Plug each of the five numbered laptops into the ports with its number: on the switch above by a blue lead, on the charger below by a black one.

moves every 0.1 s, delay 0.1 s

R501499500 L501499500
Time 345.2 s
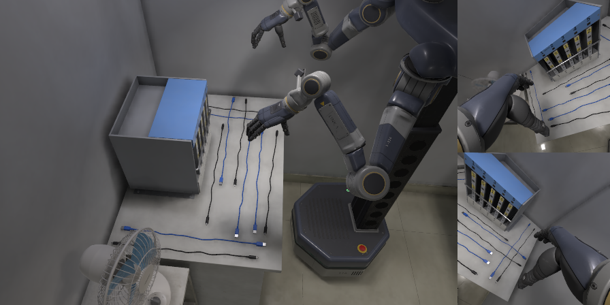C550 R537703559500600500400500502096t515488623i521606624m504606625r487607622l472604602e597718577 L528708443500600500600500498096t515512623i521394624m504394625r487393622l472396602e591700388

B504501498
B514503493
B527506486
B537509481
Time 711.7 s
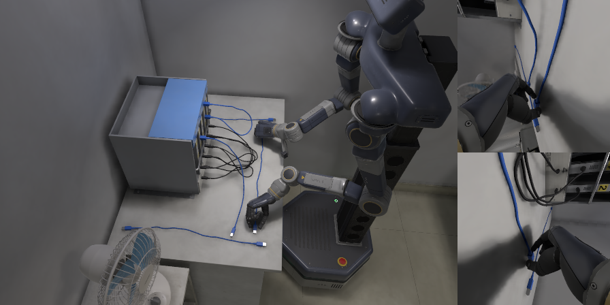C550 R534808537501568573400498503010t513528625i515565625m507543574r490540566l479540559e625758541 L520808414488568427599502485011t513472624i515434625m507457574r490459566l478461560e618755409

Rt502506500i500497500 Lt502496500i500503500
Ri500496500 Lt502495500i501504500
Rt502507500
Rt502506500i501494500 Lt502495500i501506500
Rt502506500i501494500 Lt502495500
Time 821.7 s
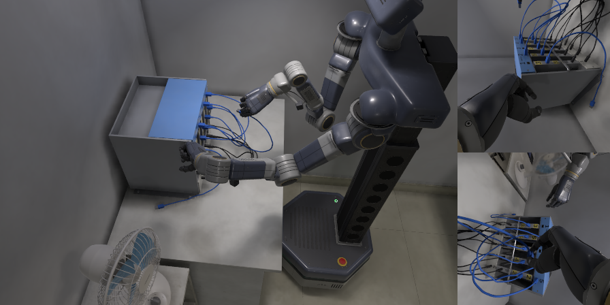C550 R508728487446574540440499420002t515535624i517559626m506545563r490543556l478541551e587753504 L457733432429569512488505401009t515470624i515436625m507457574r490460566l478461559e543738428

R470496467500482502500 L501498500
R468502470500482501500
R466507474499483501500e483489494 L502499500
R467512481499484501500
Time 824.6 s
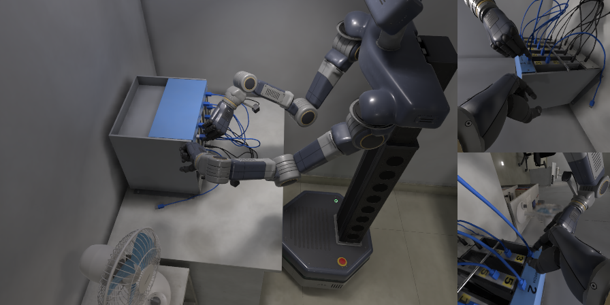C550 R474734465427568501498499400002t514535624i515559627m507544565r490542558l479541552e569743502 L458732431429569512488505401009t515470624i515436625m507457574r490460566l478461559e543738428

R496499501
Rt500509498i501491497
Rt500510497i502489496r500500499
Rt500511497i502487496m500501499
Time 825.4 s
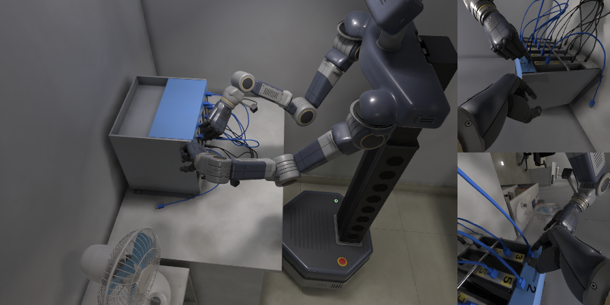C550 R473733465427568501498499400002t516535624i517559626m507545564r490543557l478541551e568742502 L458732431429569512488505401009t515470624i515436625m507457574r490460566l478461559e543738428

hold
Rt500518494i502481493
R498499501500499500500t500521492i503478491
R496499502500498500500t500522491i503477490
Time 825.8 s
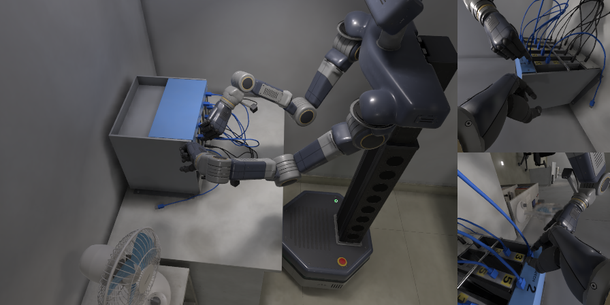C550 R472733465427568501498499400001t516536624i516559626m507545563r490543556l478541551e568742502 L458732431429569512488505401009t515470624i515436625m507457574r490460566l478461559e543738428

R495500503500497501500
R495500502500497501500i500477490
R494500502500497500500
R493501502500497500500
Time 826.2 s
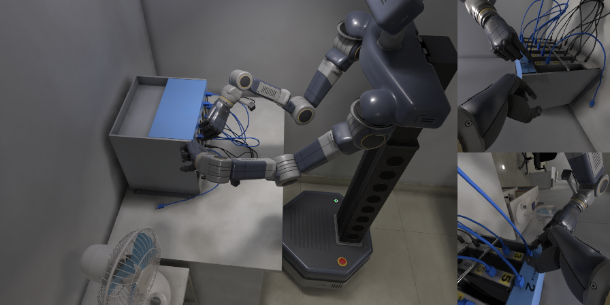C550 R471733465427568497503499400001t519536624i521559626m507545563r490543556l478541551e565741503 L458732431429569512488505401009t515470624i515436625m507457574r490460566l478461559e543738428

R493501502
R492500503500499500500
R491500503
R490500503500500501500
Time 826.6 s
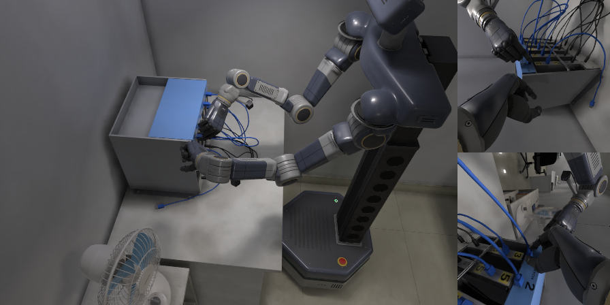C550 R470733465427568495506499400001t519537624i520559627m507545563r490543556l478541551e564739503 L458732431429569512488505401009t515470624i515436625m507457574r490460566l478461559e543738428

hold
Rt498520492i500475489
hold
hold
hold
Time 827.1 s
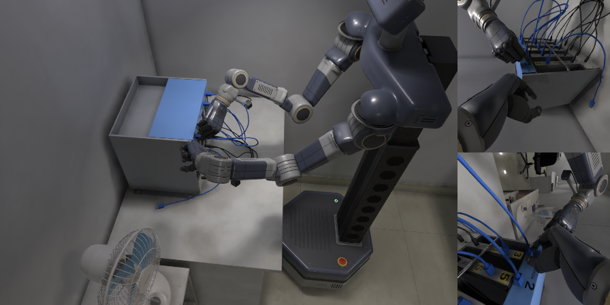C550 R470733465427568495506499400000t519537624i518559626m507545563r490543556l478541551e563739503 L458732431429569512488505401009t515470624i515436625m507457574r490460566l478461559e543738428

hold
L500499501
Re496501496 Le497503500
Re494503495 Le495506500
R493499502e492505497 Le493507500
Re491506498 Le493507499
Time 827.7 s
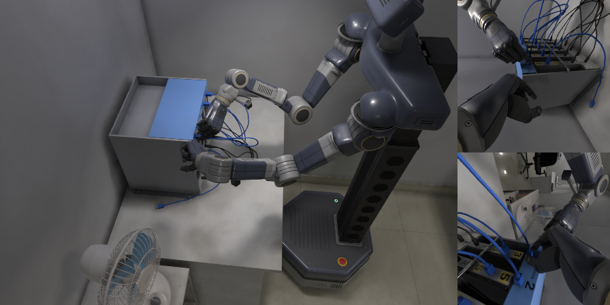C550 R470733465427568495506500400000t519537624i518559626m507545563r490543556l478541551e563740502 L458732431429569512488505401009t515470624i515436625m507457574r490460566l478461559e542739428

Re490507498 Le492508499
Re490507497 Le491509499
Re490508497 Le491509499
Re490507497 Le491509498
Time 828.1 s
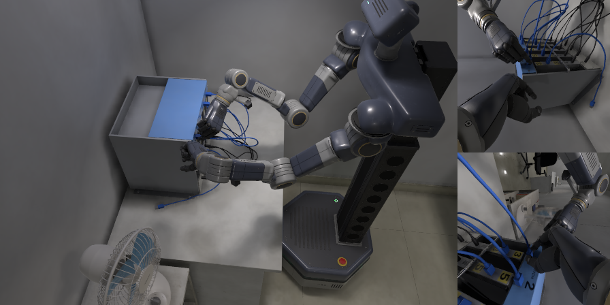C550 R470733465427568495506500400000t519537624i518559626m507545563r490543556l478541551e560744501 L458732431429569512488505401009t515470624i515436625m507457574r490460566l478461559e538743427

Re490507498 Le491508498
Re490506498 Le491508499
Re490506498 Le492507499
Re491505498 L499500500e493506499
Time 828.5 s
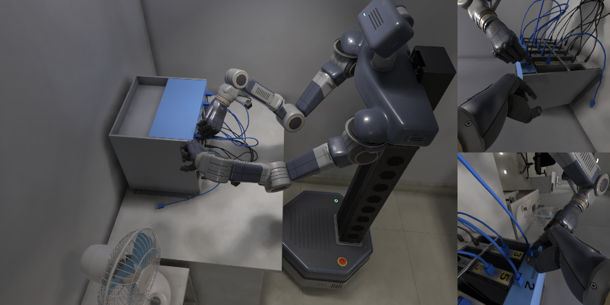C550 R470733465427568495506500400000t520537624i518559626m507545563r490543556l478541551e556748500 L458732431429569512488505401009t515470624i515436625m507457574r490460566l478461559e534747427

Re493504499 Le494505499
Re494503500 Le496505499
R494500502e495502500 Le497504499
Re496501500 L500501501
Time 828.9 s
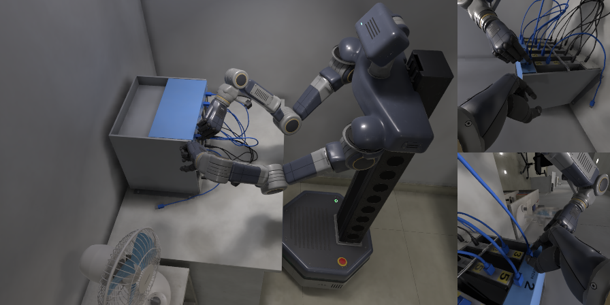C550 R470733465427568495506500400000t520537624i518559626m507545563r490543556l478541551e553751499 L458732431429569512488505401009t515470624i515436625m507457574r490460566l478461559e532749426

hold
hold
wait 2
Rt498519493i502477490 Lt500502500i500499500
hold
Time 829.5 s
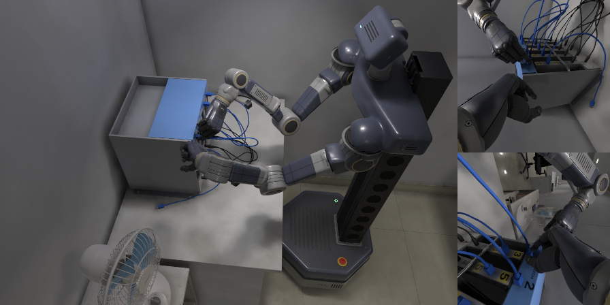C550 R470733465427568495506500400000t520537624i518559626m507545563r490543556l478541551e553752498 L458732431429569512488505401009t515470624i515436625m507457574r490460566l478461559e531750426

Rt498511496i501486495
Rt500502500i502498500
Rt500499500i501501500
Rt499498500i501502500
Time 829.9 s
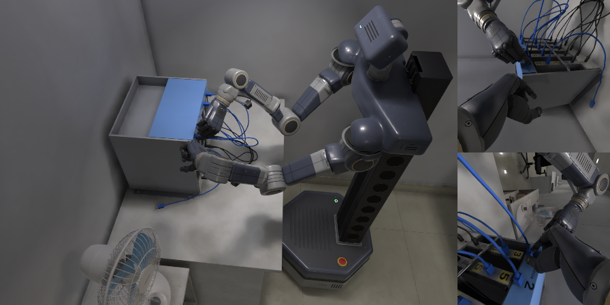C550 R469733465427568495506500400001t521536624i516560626m507545563r490543556l478541551e552751498 L458732431429569512488505401011t515472624i515435625m507456574r490460566l478461559e531750426

R499501502t498496500i501503500
Ri501503500
Rt497494501i501503500
hold
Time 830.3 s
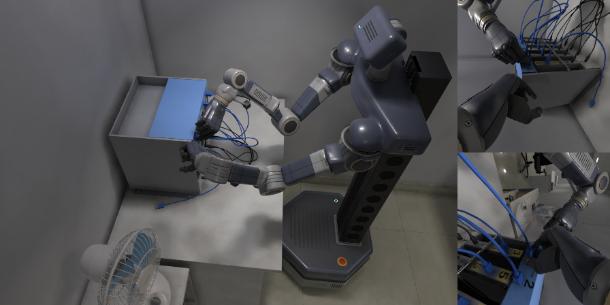C550 R468733466427568496506499400004t522535623i518563627m507545563r490543556l478541551e552751499 L458732431429569512488505401011t515472624i515435625m507456574r490460566l478461559e531750426

Rt496494501
Rt496494501
R500499502t496493501
R504493502t496493501
R510488501t495493501
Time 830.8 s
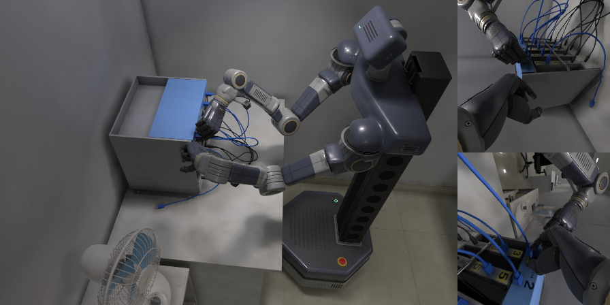C550 R468733465427568496506499400007t522533623i518565626m507545563r490543556l478541551e552751498 L458732431429569512488505401011t515472624i515435625m507456574r490460566l478461559e531750426

R520485499
R522484505t499502500i499500499m500499504r500498503l500499501 L497504501500499499500
R511487524t499503500i498499499m500500506r500499504l501498505 L484516501499496497500
R500490541499501501500t499503500i498499499m500500506r500500504 L472527501499494496500
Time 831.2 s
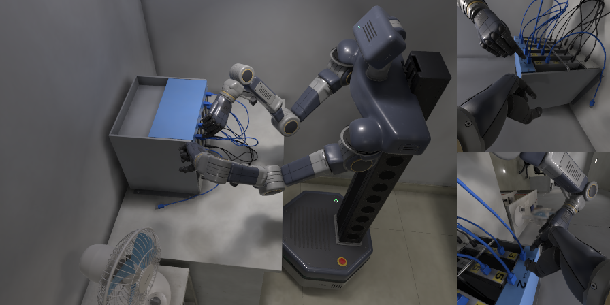C550 R475727466426568496505499400013t517527624i518565626m507545564r490543557l478541551e553751497 L457733431429570512489506401011t515472624i515435625m507456574r490460566l478461559e531750426

R496492547i498499500m500500506r500499503l500499503e490496515 L468532501499493496500
R498492547499501500500t499501500m500499504r500499502l500500502e490495514 L469533501499493496500
R501491546499502500500t499500500m500499504r500500502 L471533501499493496500
R502491546499502501500r500500502l500500502 L473533502499492496500
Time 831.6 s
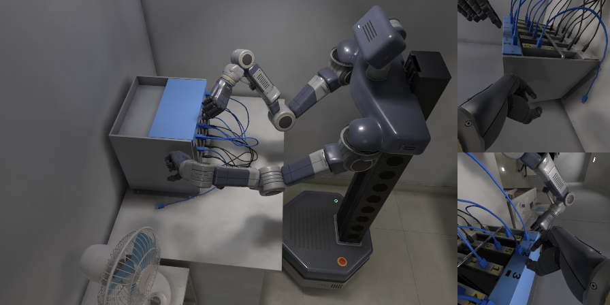C550 R474723488426567496504498400009t516530624i515564626m507544572r490541562l478539556e547749506 L442749431435575503500504400011t515472624i515435625m507456574r490460566l478461559e531750426

R501492546499502501500r500500502 L475535504499492496500
R500493546499502500500l500500502 L477537507499493497500
R499494546499502500500r500500502e490491520 L480538510499493497500
R500496544l501500501e491491519 L485538512500493497500
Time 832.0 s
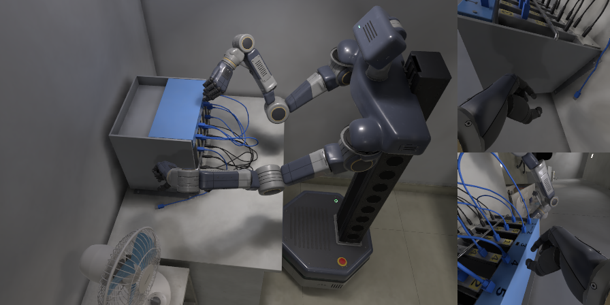C550 R474719508425566497501496400009t515530624i515564626m507543574r490541564l478539559e543746515 L430765433440580495512503401011t515472624i515435625m507456574r490460566l478461559e531749426

R501498539499501499500r500499501 L490534511500494498500
R501500533r500499501 L494529509500495499500
R502501524 L498521505500496499500
R502501515 L500513503
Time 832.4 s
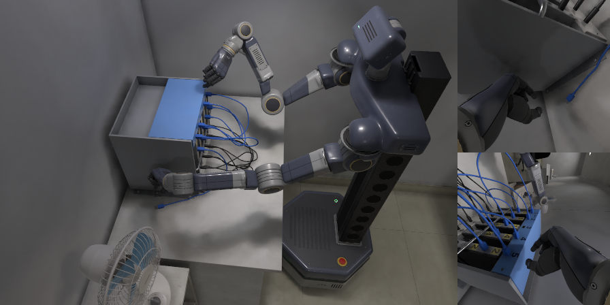C550 R474719523425566497500495400009t515530624i515564626m507543574r490541566l479539559e541744521 L426779437443582491519502402011t515472624i515435625m507456574r490460566l478461559e531750428

R501501507500501499500 L501504501500499500500
hold
R501499499500500500500 L501499500
hold
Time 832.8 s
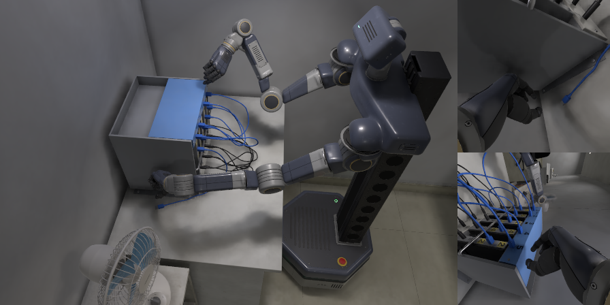C550 R474720527426567497499495400009t515530624i515564626m507543574r490540566l479539559e540744524 L426782437444582489522502402011t515472624i515435625m507456574r490460566l478461559e532751428

hold
hold
hold
L503518501498499506500
L505537502496497511500
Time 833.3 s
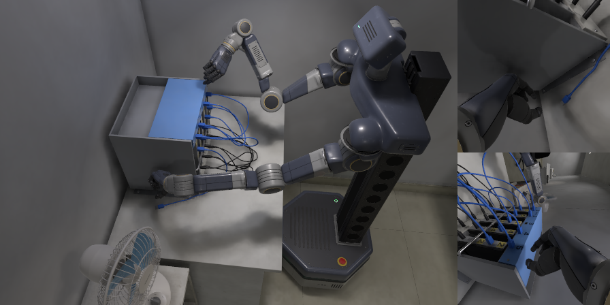C550 R474719527426567497499495400009t515530624i515564626m507543574r490540566l479539559e540744524 L425783437443581489522502402011t515472624i515435625m507456574r490460566l478461559e532751428

L506544502496496513500
L505540501497497512500
L504533501498498508500
L502524501
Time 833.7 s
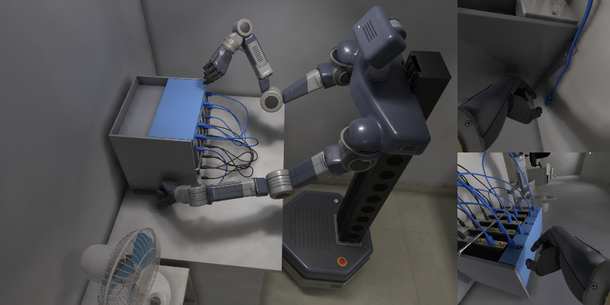C550 R474719527426567497499495400009t515530624i515564626m507543574r490540566l479539559e540744524 L427801438430570482526501404011t515472624i515435625m507456574r490460566l478461559e542764431

L502516501
L502511500
hold
L502502500500500500500
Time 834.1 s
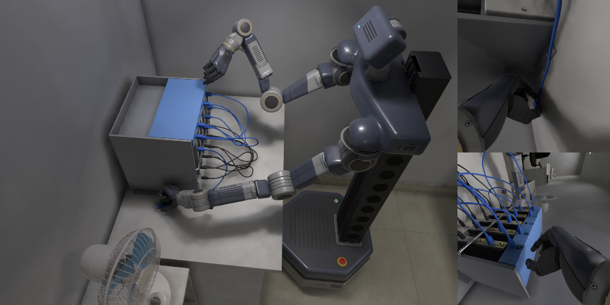C550 R474719527426567497499495400009t515530624i515564626m507543574r490540566l479539559e540744524 L427808438429568481527501404011t514472624i515435625m507456574r490460566l478461559e544766431

hold
Lt501496500i500504500
Lt501495500i500505500
Li501506500
